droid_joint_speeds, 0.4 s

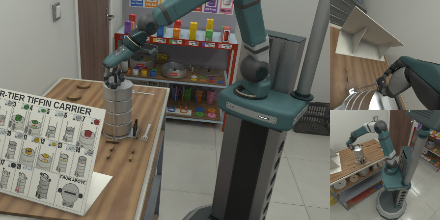R joints 38 13 108 21 -13, 502 -334 1149, -6 -13 -99, 89 -46 1, 10, tips 12 28 124, 16 64 125, 7 44 67. Torso joints 701. Base. Camera 1325 459 1620, -74 -51 -45, -59 80 6

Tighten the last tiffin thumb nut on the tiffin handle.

[0.10, -0.08, 0.22, -0.25, 1.57, 0.92, -0.009, -0.033, 0.008, -0.004, 0.029, 0.008, 0.000, 0.000, 0.000, 0.000, 0.000, 0.000, 0.000]
